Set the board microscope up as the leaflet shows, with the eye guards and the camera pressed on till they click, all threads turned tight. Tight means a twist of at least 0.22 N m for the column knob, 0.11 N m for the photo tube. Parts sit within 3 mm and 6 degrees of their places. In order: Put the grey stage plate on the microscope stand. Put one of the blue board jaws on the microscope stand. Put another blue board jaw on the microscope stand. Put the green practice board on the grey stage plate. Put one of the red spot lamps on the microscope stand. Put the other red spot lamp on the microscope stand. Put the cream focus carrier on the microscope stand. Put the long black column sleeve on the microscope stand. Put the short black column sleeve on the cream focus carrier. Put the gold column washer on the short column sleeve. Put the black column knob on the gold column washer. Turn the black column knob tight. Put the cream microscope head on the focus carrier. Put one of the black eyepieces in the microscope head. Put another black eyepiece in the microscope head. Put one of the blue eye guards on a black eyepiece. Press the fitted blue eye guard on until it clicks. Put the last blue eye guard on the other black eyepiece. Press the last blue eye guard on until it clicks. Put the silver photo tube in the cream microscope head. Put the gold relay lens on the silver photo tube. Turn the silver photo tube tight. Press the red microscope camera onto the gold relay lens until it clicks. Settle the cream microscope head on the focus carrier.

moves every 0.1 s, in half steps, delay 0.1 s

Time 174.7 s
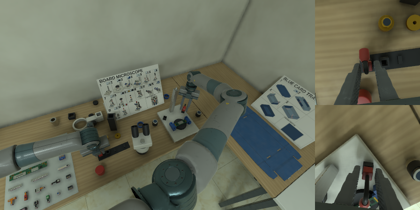C550 R562716419494598483595500469032e587618353 L434717335492598515588500547028e369635280

hold
hold
R498498498
L500498496500500500472
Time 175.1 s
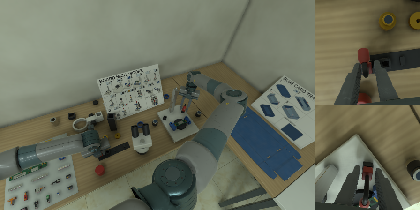C550 R562716419494598483595500469032e587618353 L434721335492598516588500547028e369636280

hold
hold
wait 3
R500478496
R500454496
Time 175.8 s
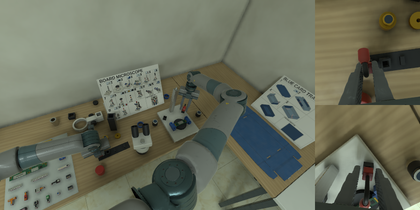C550 R562716419494598483595500469032e587618353 L434721335492598516588500547019e369636280

R500418496
R500390496
R500364496502502500500
R498350498502504500500
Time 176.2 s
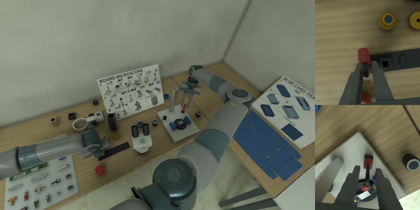C550 R562702419494598483595500469032e590616351 L434721335492598516588500547019e369636280

R496340496502508498500
R490340496502510498523 L500498498
R486340496502514498500
R478346495504516498500
